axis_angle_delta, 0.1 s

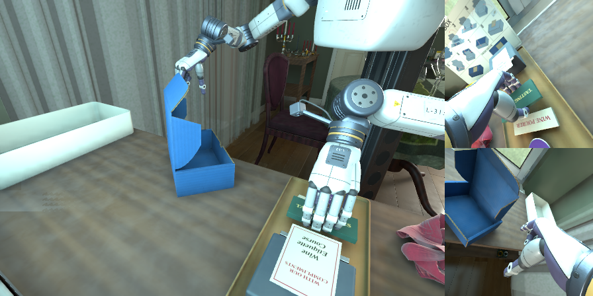R 516 -187 905, 6 3 -100, 92 38 7, 69, tips 15 -11 124, 15 104 124, 6 44 74, -10 40 66, -21 39 59. L 356 307 784, 0 0 -100, -74 -67 -1, 51, tips 16 -16 124, 21 -81 126, 4 -81 125, -12 -80 121, -28 -77 109. Camera 632 576 1099, -26 -84 -47, -96 29 2

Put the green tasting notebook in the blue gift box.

right position: 0.0 0.0 0.0; gripper: 6.9; thumb: 0.0 0.0 0.0; index: 0.0 0.0 0.0; middle: 0.0 0.0 0.0; ring: 0.0 0.0 0.0; little: 0.0 0.0 0.0
left position: -0.3 -4.3 2.9; rotation: 0.00 0.05 -1.00 4.7; gripper: 3.6; thumb: 0.0 -1.1 -0.2; index: 0.0 0.5 0.0; middle: 0.0 0.4 -0.1; ring: 0.0 0.1 0.0; little: 0.0 0.0 0.0
